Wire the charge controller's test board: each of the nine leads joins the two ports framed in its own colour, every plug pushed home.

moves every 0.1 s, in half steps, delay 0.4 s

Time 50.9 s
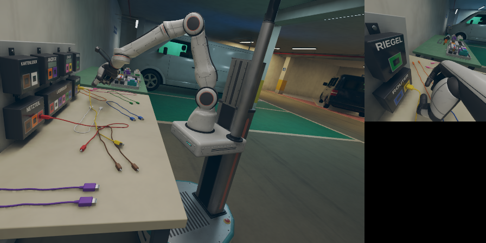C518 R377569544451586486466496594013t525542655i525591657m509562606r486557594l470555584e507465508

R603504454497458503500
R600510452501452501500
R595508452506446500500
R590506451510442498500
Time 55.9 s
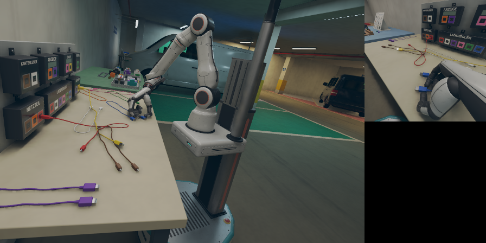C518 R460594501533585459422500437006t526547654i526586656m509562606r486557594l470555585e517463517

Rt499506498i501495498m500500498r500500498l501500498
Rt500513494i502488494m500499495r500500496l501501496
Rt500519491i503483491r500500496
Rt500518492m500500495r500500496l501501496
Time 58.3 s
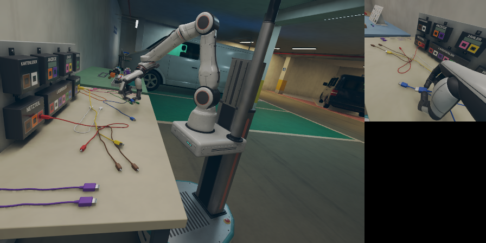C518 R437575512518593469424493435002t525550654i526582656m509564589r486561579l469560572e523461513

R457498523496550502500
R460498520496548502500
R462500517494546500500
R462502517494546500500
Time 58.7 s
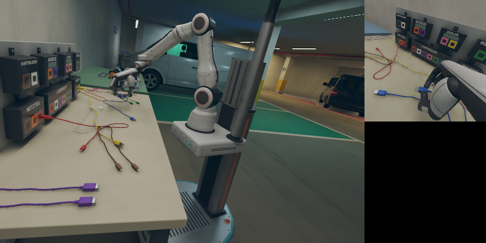C518 R422575519507593464409491461002t526550654i526582656m509564589r486561579l469560572e519462515

R462502517494548500500
R464502518494548500500
R465502517493548499500t503519490
R464502515492548500500
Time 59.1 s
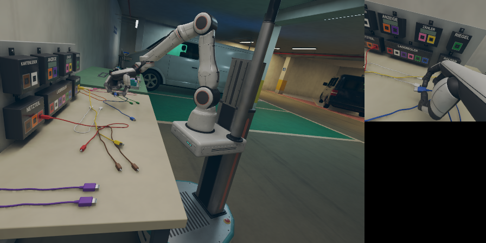C518 R413575522496591459401491491001t525550655i533581656m509564589r486561579l469560572e521462514

R464502512492546500500
R464504512493546499500
R464504512493548499500t504519490i496482490
R459502511496548499500
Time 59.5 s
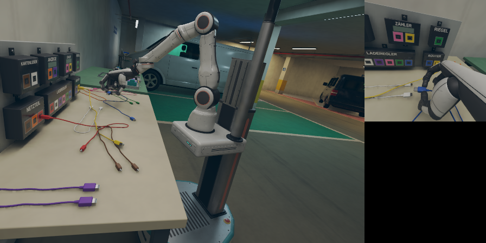C518 R402575527480588458405493531001t525550655i534581656m509564589r486561579l469560572e522461512

R454504511504544498500
R449504510507542498500t505520490
R448502509507542498500
R452502507503544500500
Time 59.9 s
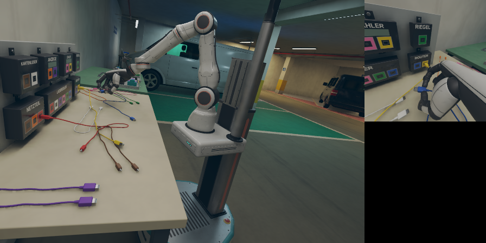C518 R394576529469586460419497558001t526550655i533581656m509564589r486561579l469560572e521461510

R458504504499546501500
R459504503494548503500
R459506500492546506500
R465510497493540504500
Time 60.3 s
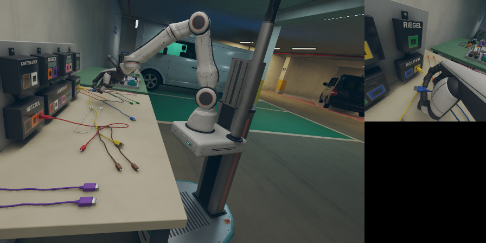C518 R381578533459588476444496583001t527550655i532581656m509564589r486561579l469560572e511464508

R473510494494532503500
R483504495497520503500
R493500499499510501500t505520490
R499500499
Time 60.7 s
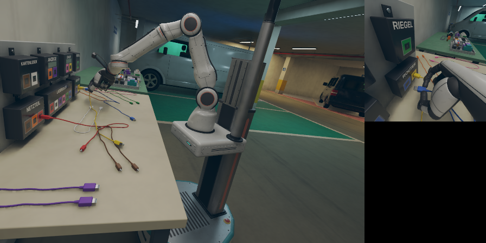C518 R371579534450586487475500597001t527550655i532581656m509564589r486561579l469560572e501468505

Rt505516492i497486492m500500499
Rt503511495i496490495m500500498r499501499l500500499
Rt501509496i496492496m500500499
Ri500493497l501500500
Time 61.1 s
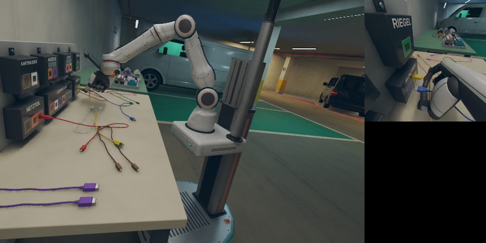C518 R368580533448585491485502599001t527550655i532581656m509564589r486561579l469560572e497470504

Ri501494497m500500501l501500501
hold
hold
hold
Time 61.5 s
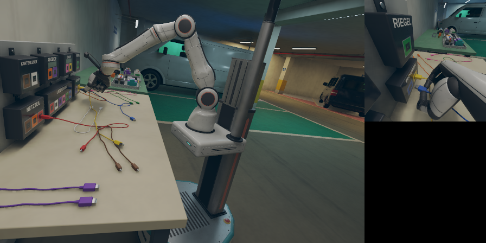C518 R368580533448585491485502599002t528549655i526581656m509564588r485562578l468560571e497470504

hold
R503496500
hold
Rr500499500
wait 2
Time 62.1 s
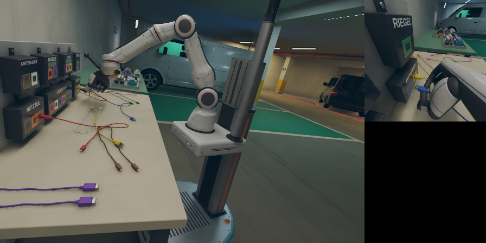C518 R368580533448585491485502599002t528550655i526582656m509564588r485562579l469560571e497470504

R499498499506496503500
R494500497510490504500
R493500496511488505500t500510495i501492496
R493500496510488507500t501512494i502490495
R493500493507492504500t501514493i502488494
R491500495t501516492i502486493
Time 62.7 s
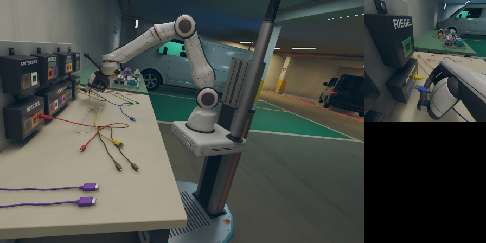C518 R368580533448585492482499598002t528550655i526582656m509564588r485561579l469560572e497470504

R491498497i502487494
R493498499t501511495i502492497m500500499r500501499
R496498499t501509496i501493498
R496498499i501493497m500499500
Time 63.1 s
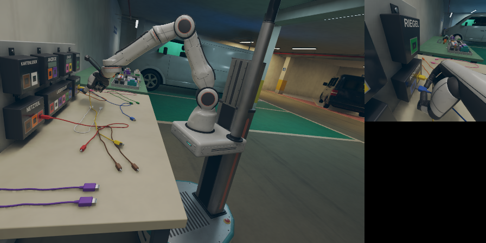C518 R365580532446584493475492597002t527550655i526581656m509564588r485561579l469560572e495471503

R499496499t501511495i502491496m500500501
Rt501510495i502491496
Rt501512494i502490495r500499500
Rt501514493i502488494
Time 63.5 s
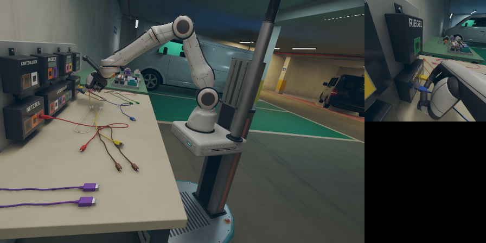C518 R364581532446584493476492597002t527550655i526582657m509564588r486562579l469560572e494472503

Rt501516492i502486493
Rt502518491i503485492
Rt502520490i503483491
Rt502518491i503485492r500501500
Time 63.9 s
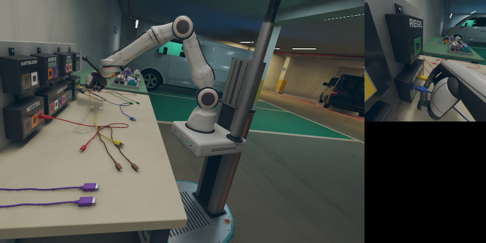C518 R363580532446584493476492597002t527550655i526582656m509564589r486561579l469560572e494472503

Rt502519490i503483491
R500498500499502501500t502521489i504481490
R500498500497512500500t504530482i506473483m500500501
R499498501497520500500t504531481i506472482
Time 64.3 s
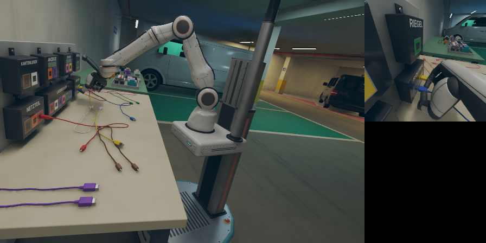C518 R363580532446584493476492597001t527550655i526582656m509564589r486561579l469560572e494472503

R497498500499516499500t505532480i507471481
R492498500
R489498500500502500500
R487498499500502500500
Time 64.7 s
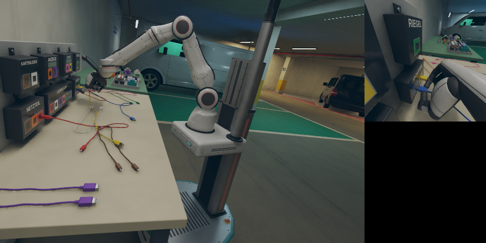C518 R363580532445584495480493598001t526550655i526582656m509564589r486562579l469560572e494472503

R489498498500504500500
R487498496
R483498495500502500500
R481498494500504500500
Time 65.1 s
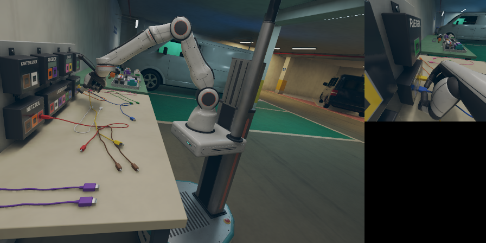C518 R362580532446584498486494599001t525551655i526582657m509564590r486562579l469560572e491474502

Rt505531481i507470480m500500499
hold
hold
hold
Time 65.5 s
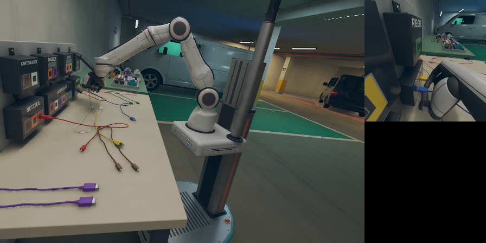C518 R361580532446584499490494599001t524551654i526582657m509564590r486562579l469560572e490475501

R494498497
R501498499t504524487i505476485
R504496498t501508496i501491496
Rt500499500i500501500
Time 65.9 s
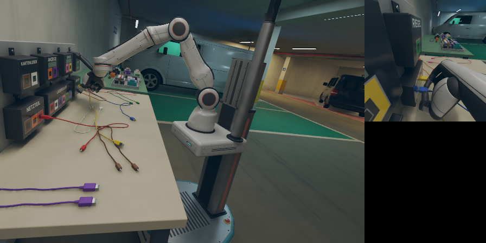C518 R361580532445584500491494599001t523551654i525582657m509564589r486562579l469560572e489475501

R508492500501494499500t500498500
R516490504500490497500t500498500i500502500
R520492508498490496500t500498499i500501499
R519496509498490496500t500495499i499505499m500499503r500499502l500499502
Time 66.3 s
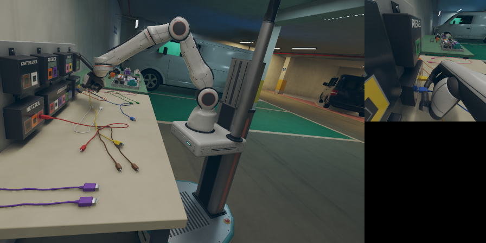C518 R361580532445584500490494599001t523551654i525583657m509564589r486562579l469560572e490474501

R511498505499494499500t500496500m500499508r500500505
Rt501497501i500503500m500499508r500498506l501497507
R503498500m500500509r500497510l502496506
R503498500m500499508l501498507
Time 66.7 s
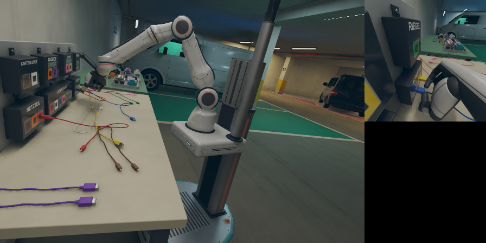C518 R364579532447585496484495599005t523548654i525585657m509564589r486562579l469560572e493472502

Rm500499507r499500504l501499505
Rm500499505r500500503l500501504
Rl501500503
Rr500499502
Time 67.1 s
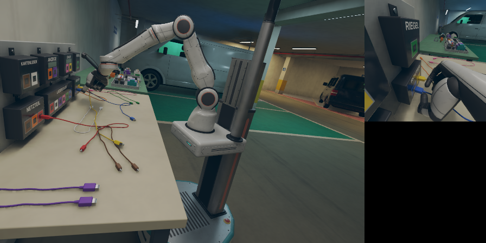C518 R365579533447585494482495598010t524544655i525589657m509563600r486558590l470555580e495471503

Rr500499501
R501504499r500499501
R500508497t500503500i500497500
R501506499t500505500i500495500
Ri500495500
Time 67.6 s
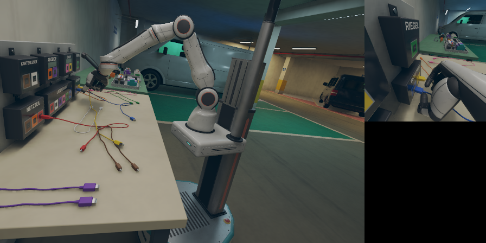C518 R365579533447585494482495598010t524544655i525589657m509562605r486558593l470555584e495471503

Rt500503500i500495500
Rt501503500i501495500
Ri501495500
Rt500503500i501494500
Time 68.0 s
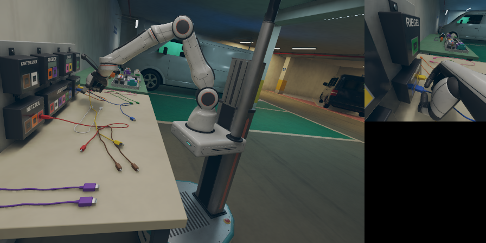C518 R365581532448585494482495598004t524548655i525586657m509562605r486557594l470555584e494472503

Rt500504500i501494500
R500498500t500504498i500495497m500500499r500500499
Rt502515491i503486490m500500496r500500496l500501497
Rt504525484i505477482m500499495l501500496
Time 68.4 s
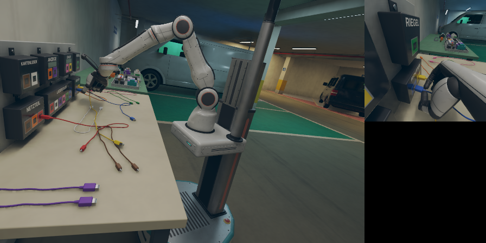C518 R365581532448585494482495598000t525551655i526580657m509562605r486557594l470555584e494472503

Rt505531481i507472479m500500495r500500496l501501496
Rt505531481i506471478m500500495r500500496l501501496
Rt505532480i507469478m500500495r500500496
Rm500500496r500501496l500501497
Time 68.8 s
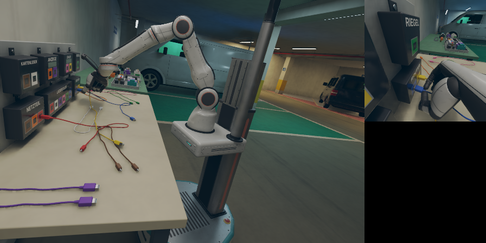C518 R365581532448585494482495598000t524551655i527580657m509561602r486557591l470556582e494472503

R499498501m500500496r500501496l500501497
Ri507469477m500500496r500501496l500501497
R494498500m500500496r499501496l500501497
R489498498500502500500
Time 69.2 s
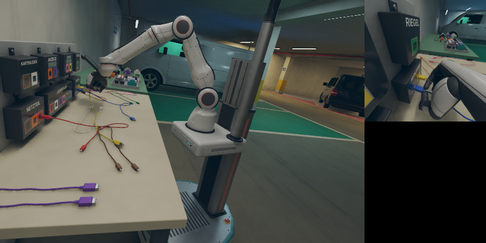C518 R365581532447585494482495598000t524551655i526580658m509561596r486557587l470557578e494472503

R483498495500504500500t506532480m500502498r499502498l500501498
R478498491500504500500
R476498491
R476496488501500501500m500501499r500502498
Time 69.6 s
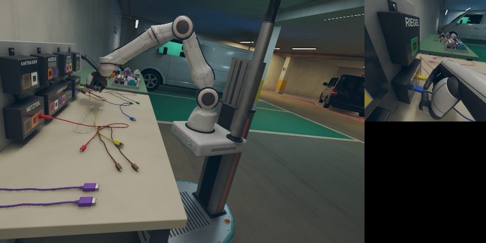C518 R365581533448585495482495598000t523552655i526580658m509561591r486558582l469558574e494472503

R475496485501500501500
R477498484
R481498488
hold
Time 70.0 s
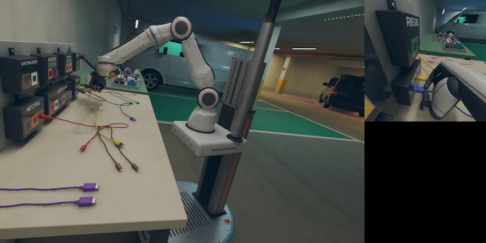C518 R364581533448585496486496599000t521552654i526580658m509563590r486560581l469559573e492473503

hold
hold
R480498489
hold
hold
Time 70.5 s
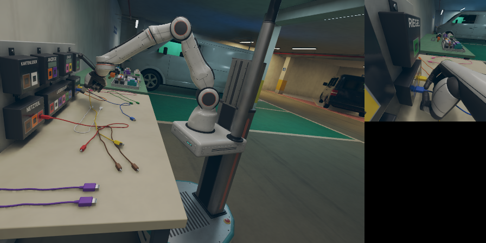C518 R363580533447585497488495599000t521552654i525581658m509564589r486561579l469559572e491474502

R491498495
R501498499t506524487i505475484
R503498500t502509496i502491495
Rt499500500i500501500
Rt499499500i499502500
Rt499498500i499503500
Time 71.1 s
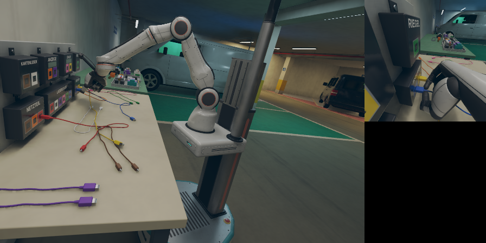C518 R363580532447585497487495599000t521552655i526580658m509564589r486561579l469559572e492473502

Rt499496500i499503500
Rt500494499i499507499m500499502r500499502l500499502
Rt502494500i499507499m500499508l500500504
Rt503496500i500504499m500497511r500497508l500498504
Rm499498510r500498505l501497508
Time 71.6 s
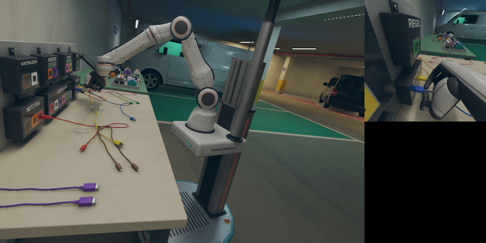C518 R363580532447585497486495599001t521551655i525583658m509564589r486561579l469559572e492473502

R503496500t502500500m499500508r500496506l501498505
R507484498r500497505l500500504
R514470497m500501503l501500502
R525464496i500499499m500500502r500500503l501500502
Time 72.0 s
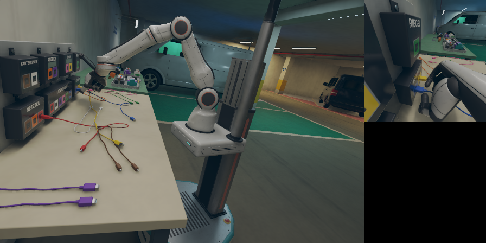C518 R363580532447585497486495599009t523545655i525589657m509561598r486559585l469558576e492473502

R538466497500498500500t500497500i499502499r500501502l501500502
R558470502503484497500r500501502l500500502
R577474506505468494500r500501502
R585480500505458494500l500499501
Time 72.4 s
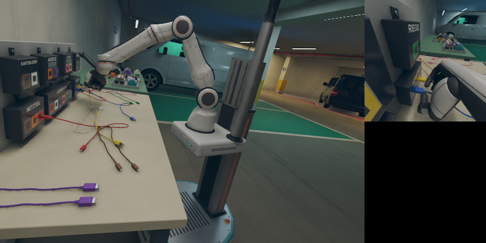C518 R365576532447585497486495599009t524545655i525589657m509562604r486555591l469556582e497470502

R585484489505454494500r500501501
R584488480507452496500
R581490475506452497500l501500500
R578494472499456499500
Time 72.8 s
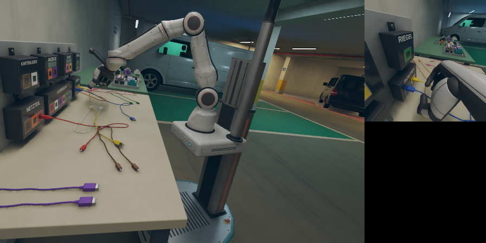C518 R379570532450586491470493595013t524542655i524591656m509562605r486556593l469556584e514463504

R574496471494460500500
R574500468492462500500
R574504465494460500500
R572508461499454499500
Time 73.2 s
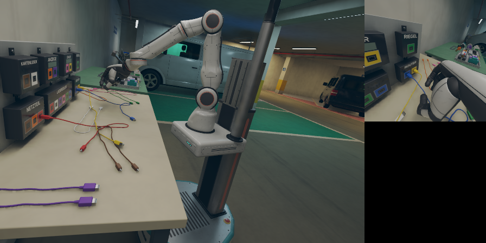C518 R397568526458588478438490578013t524542655i524591656m509562605r486557594l470556585e534459503

R568506460503448497500
R567506461506444497500
R564506461506442497500
R558508461504442496500
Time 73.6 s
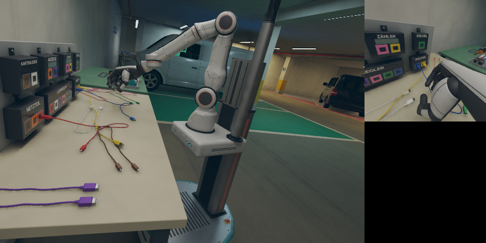C518 R414567518466586463418491556013t524542655i524591656m509562605r486557594l470556585e547459500

R553510462503442494500
R547512465500442492500
R543516469498440490500
R535520472498440490500
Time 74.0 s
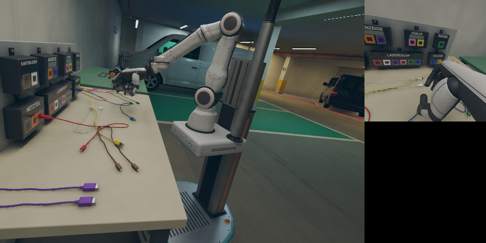C518 R429568508483589457402490517013t524542655i524591656m509562605r486557594l470556585e550459498

R529524475495442490500
R521530478493444487500
R514532483493448487500
R507530490493460490500
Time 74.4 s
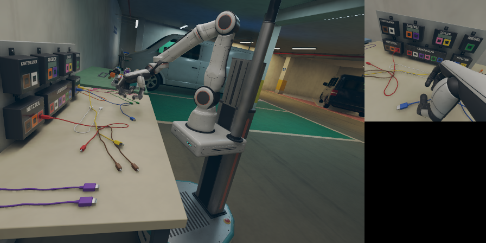C518 R441571500507590456404495473013t524542655i524591656m509562605r486557594l470556585e540458503

R501522496493474493500
R499514499496486496500
R499506499499494499500
hold
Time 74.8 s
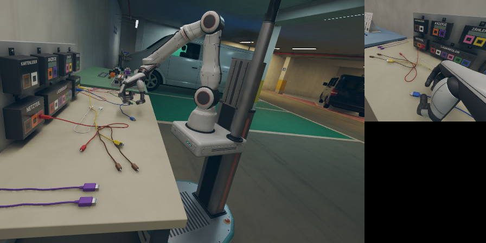C518 R448577496531587461422500437013t524542655i524591656m509562605r486557594l470556585e522461511

R500500500
hold
hold
hold
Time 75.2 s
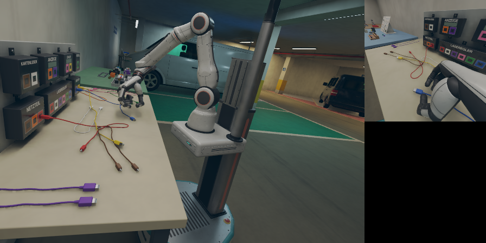C518 R448580496537585462429500430013t524542655i524591656m509562605r486557594l470556585e517462513

hold
hold
hold
R499500499
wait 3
R505524477
R506550456500502500500
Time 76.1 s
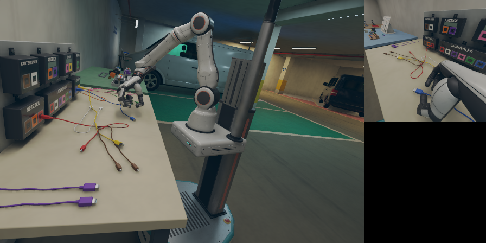C518 R448580496537585462428500430013t524542655i524591656m509562605r486557594l470556585e517463513

R506550462
R504536479
R504530490
R503526497
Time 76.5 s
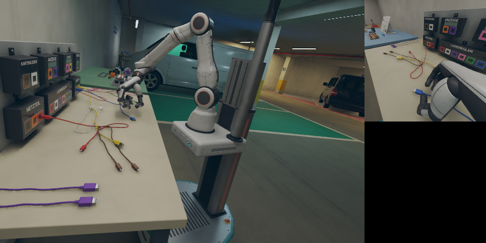C518 R448584492537585462428500430013t524542655i524591656m509562605r486557594l470556585e514463513

R500520500
R501516501
R501510501
Rt499504501i500497502
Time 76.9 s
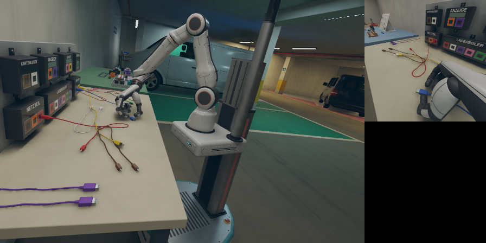C518 R449592488537585462428500431013t524542655i524591656m509562605r486557594l470556585e510465514

hold
hold
Rt498503500i500496501
Ri500496501
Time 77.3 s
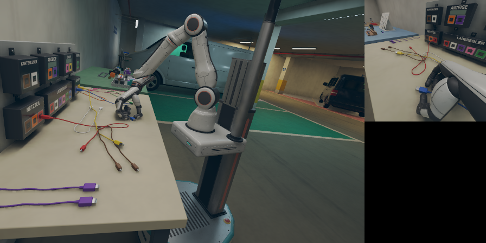C518 R448594488536585462428500431012t526542654i525590655m509562605r486557594l470556585e509465515

Rt498503500i500496501
Ri500496501
Rt498503501i500496501
Rt498503501i500496501
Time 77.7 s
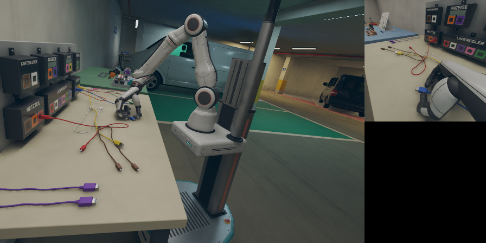C518 R448594488536585462428500431007t526546654i525586656m509562605r486557594l470556585e509465514

Rt498502499i500499499
Rt499509496i501492496m500500497r500501497l500500497
Rt500515492i502486492m500499495r500500496l501500496
Rt501517493i503484492r500500496
Rt501517493i503484492m500500495r500500496l501501496
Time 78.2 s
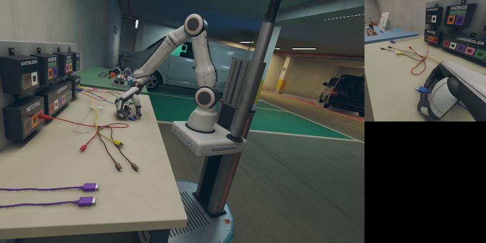C518 R448594488536585462428500431003t526548655i526582656m509561605r486557594l470556585e509465514

Rm500500495r500500496
Rr500500496l501501497
Rm500500496r499501496l500501497
R501500499m500500496r499501496l500501497
